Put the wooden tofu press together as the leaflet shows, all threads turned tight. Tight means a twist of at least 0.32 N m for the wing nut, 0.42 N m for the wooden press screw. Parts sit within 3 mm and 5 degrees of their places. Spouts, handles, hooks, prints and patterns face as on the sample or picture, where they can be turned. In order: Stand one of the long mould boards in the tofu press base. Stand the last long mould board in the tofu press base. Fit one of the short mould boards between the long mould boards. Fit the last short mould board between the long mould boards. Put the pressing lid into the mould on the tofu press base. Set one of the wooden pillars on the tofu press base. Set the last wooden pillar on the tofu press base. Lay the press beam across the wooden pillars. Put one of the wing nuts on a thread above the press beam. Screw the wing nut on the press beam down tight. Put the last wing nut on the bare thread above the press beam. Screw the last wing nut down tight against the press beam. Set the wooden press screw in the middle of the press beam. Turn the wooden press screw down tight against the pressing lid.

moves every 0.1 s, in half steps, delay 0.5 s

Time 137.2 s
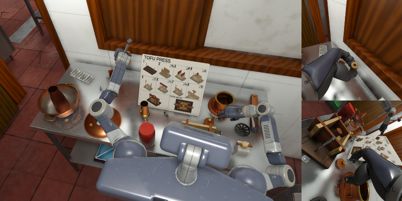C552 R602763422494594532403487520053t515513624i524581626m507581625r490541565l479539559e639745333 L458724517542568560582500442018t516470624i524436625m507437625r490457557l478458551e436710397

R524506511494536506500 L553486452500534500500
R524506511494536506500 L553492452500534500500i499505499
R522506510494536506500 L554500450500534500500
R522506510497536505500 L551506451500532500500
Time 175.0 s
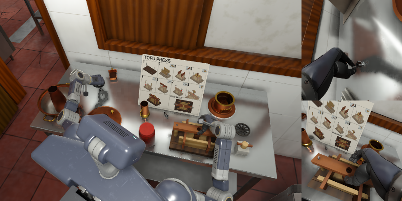C552 R561756403464593510523499597053t514512624i524581626m506581625r490540566l478539559e570756310 L402790507488591540404500471000t515461624i516446625m506457574r490460565l479461559e385741405

L499492497
L500486496m500500497r500499497l500499498
L502480497
L501480498m500500497l500499498
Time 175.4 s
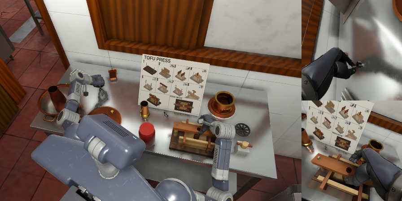C552 R561756403464593510523499597053t514512624i524581626m506581625r490540566l478539559e570756310 L402790507488591540404500471000t515460624i517446625m506456569r490460561l479461556e385741405

L501484498r499499499
hold
Lm500499498r500499499l500499499
hold
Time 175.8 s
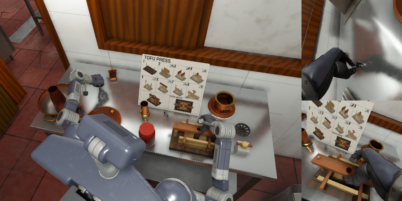C552 R561756403464593510523499597053t514512624i524581626m506581625r490540566l478539559e570756310 L402788506488591540404500471000t515460624i517446625m506456566r491460558l479460553e385741405

hold
R499496497 L500494496t502491497r499498499
R499486497e502486501 L500484496e501484503
R501474498e500472500 L501472498e502468504
R502462497e500462500 L501460498e502458504
R500452496e502456504 L500450496e501456503
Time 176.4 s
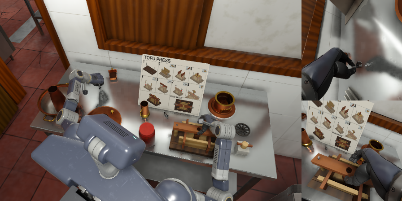C552 R561756403464593510523499597053t514512624i524581626m506581625r490540566l478539559e570756310 L402786507488591540404500471000t515460624i517446625m506455563r490459556l478459551e384740405

R500444496e504452505 L500444496e501454503
R499452497e502454504 L502450497e502454504
R501458498e499458502 L502456497e502456504
R501458498e501458503 L499456497e502456504
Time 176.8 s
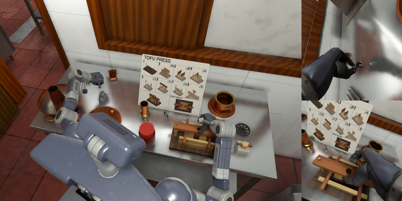C552 R561753404464593510523499597053t514512624i524581626m506581625r490540566l478539559e570753311 L402783507488591540404500471000t515460624i517446625m506455562r490457556l478458551e384737405

R502460497e500458500 L499458497e502458504
R500458496e500458500 L500456496e502458504
R500458496e499458502 L502456497e503458502
R499458497e501458503 L502456497e502456504
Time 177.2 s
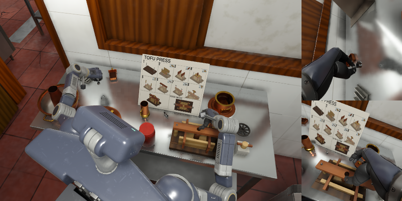C552 R561742403464593510523499597053t514512624i524581626m506581625r490540566l478539559e571743311 L402772507488591540404500471000t515460624i517446625m506455562r490457556l478458551e384727405

R499460497e499458502 L502458497e502458504
R502458497e500458500 L499456497e502458504
R502460497e500458500 L499458497e504458505
R502466497e497462498 L500466496e505460503
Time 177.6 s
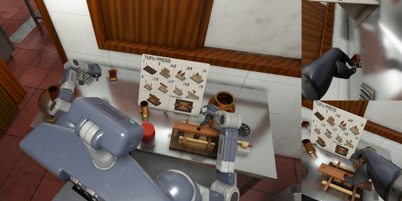C552 R561733403464593510523499597053t514512624i524581626m506581625r490540566l478539559e571734311 L402763507488591540404500471000t515460624i517446625m506455562r490457556l478458551e384718405

R500478496e497474498 L502478497e505470503
hold
hold
hold
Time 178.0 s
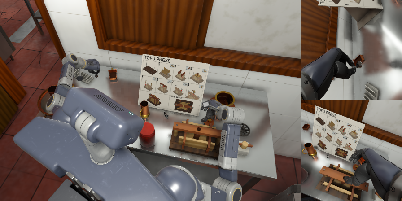C552 R561724403464593510523499597053t514512624i524581626m506581625r490540566l478539559e571725311 L402754507488591540404500471000t515460624i517446625m506455562r490457556l478458551e384709405

hold
R499498497
R502500497 L505496491
R511504493501502503500 L521496480
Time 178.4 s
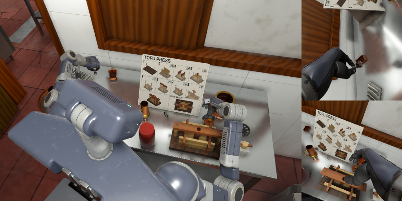C552 R561719403464593510523499597053t514512624i524581626m506581625r490540566l478539559e570719310 L402749507488591540404500471000t515460624i517446625m506455562r490457556l478458551e384703405

R523510488503504506500 L539496467501500498500
R532516484504506509500 L554496457
R543522481505506512500 L564496449
R552526477505508515500 L575496441499500497500e492532466
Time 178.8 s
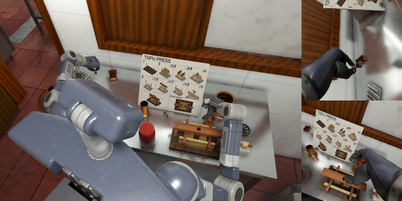C552 R561719403464593510523499597053t514512624i524581626m506581625r490540566l478539559e570719310 L402749507488591540404500471000t515460624i517446625m506455562r490457556l478458551e384703405

R558530475505508515500 L585496436e495530465
R561534473507510516500 L589496433e502532469
R565536470506510517500 L589496433501500498500e507532472
R567536471506510517500 L587498432e509530475
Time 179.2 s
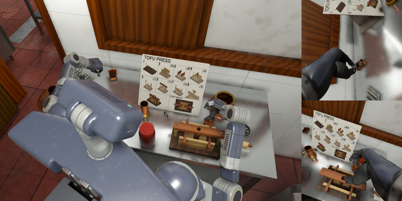C552 R565721402460591512526498597053t514512624i524581626m506581625r490540566l478539559e569722308 L409749501488591541404501471000t515460624i517446625m506455562r490457556l478458551e382708399

R566534473506510517500 L587496432499500497500e514526480
R564536472506512517500 L589496433e520526486
R563536474506510517500 L589498433501502498500e523526488
R560534475506510517500 L587498432502502497500e526526492
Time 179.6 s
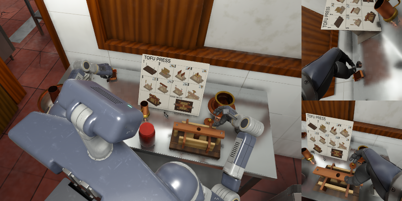C552 R579729397450584520533497594053t514512624i524581626m506581625r490540566l478539559e565726301 L430749486489591541404502471000t515460624i517446625m506455562r490457556l478458551e381718390

R555528476507510516500 L587498432499500497500e528524495
R547526478506508513500 L587498432499500497500e534522501
R539522483504506509500 L587498432e537520503
R528516486502506508500 L587498432499500497500e543518506
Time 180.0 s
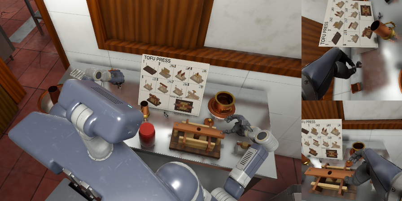C552 R591736392442577527540498592053t514512624i524581626m506581625r490540566l478539559e565727300 L447748474490591541405503470000t515460624i517446625m506455562r490457556l478458551e384722386

R519510490502504505500 L586498434e545516510
L586498434501500498500e548514513
L586498434502500497500e551512515
L586498434
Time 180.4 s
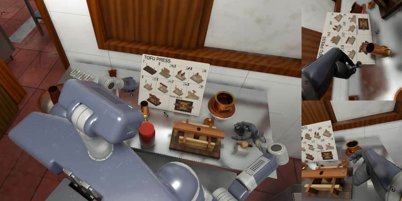C552 R603742388435567535546499589053t514512624i524581626m506581625r490540566l478539559e566725300 L466748459492591542404505471000t515460624i517446625m506455562r490457556l478458551e390728385

L586498434
L586498434501500498500
L584498433500500496500
L584496433e569490528
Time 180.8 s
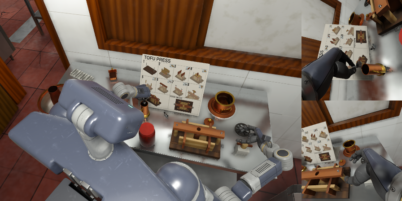C552 R608745386433564537548500588053t514512624i524581626m506581625r490540566l478539559e568723300 L486748445493591542405506471000t515460624i517446625m506455562r490457556l478458551e400732386

L582498436501500498500e573484530
L577500441502500497500e573486521
L564504449
L538514466
